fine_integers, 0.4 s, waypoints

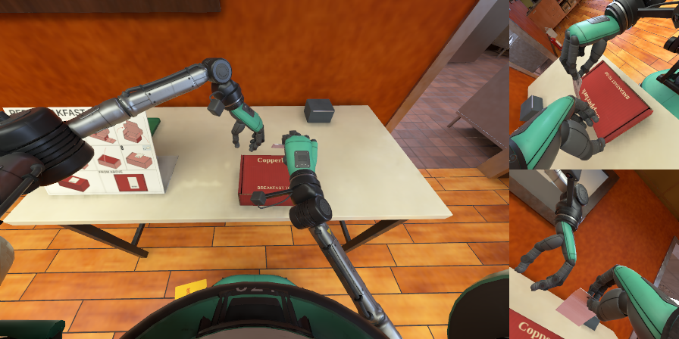R 465 -93 1008, 82 0 -58, 58 0 82, 0, tips 15 41 124, 23 53 124, 6 52 124, -10 43 56, -22 42 51. L 499 32 974, 0 23 -97, 3 97 23, 30, tips 15 -24 125, 21 -69 125, 4 -69 125, -13 -70 122, -27 -72 109. Base. Head 0 48. Camera 107 0 1350, 62 0 -79, 0 -100 0
46519,-9338,100803,16459,16442,8500,0,1455,4077,12351,2287,5328,12443,597,5218,12443,-985,4273,5616,-2188,4197,5094,49862,3151,97423,-421,-31168,-3670,2967,1526,-2444,12465,2082,-6919,12510,416,-6901,12516,-1257,-6989,12180,-2747,-7204,10933,0,0,0,10,8358

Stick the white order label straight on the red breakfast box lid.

46362,-9347,100343,16358,16559,8442,0,1415,4582,12175,2260,5055,12366,640,4933,12359,-996,4296,5612,-2153,4198,5084,49954,3163,97358,-419,-31151,-3671,3004,1546,-2408,12380,2080,-6925,12508,433,-6888,12515,-1259,-7041,12184,-2741,-7189,10932,73,-5,0,16,8363
